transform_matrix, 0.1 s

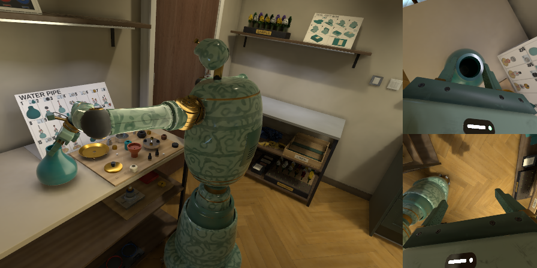R 192 -568 175, 0 0 -100, 0 -100 0, 110. L 521 522 162, 39 45 -80, 76 -65 1, 56. Base. Camera -384 918 716, 44 -78 -44, -83 -54 13
right matrix: 1.000 0.000 -0.002 0.192 0.000 -1.000 -0.001 -0.568 -0.002 0.001 -1.000 0.175; gripper: 0.110
left matrix: 0.517 0.760 0.395 0.521 0.610 -0.650 0.453 0.522 0.601 0.007 -0.799 0.162; gripper: 0.056
base: 0.000 0.000 0.000

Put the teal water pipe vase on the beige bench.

right matrix: 1.000 0.000 0.000 0.191 0.000 -1.000 0.000 -0.568 0.000 0.000 -1.000 0.175
left matrix: 0.516 0.758 0.400 0.521 0.607 -0.653 0.454 0.510 0.605 0.009 -0.796 0.153; gripper: 0.046
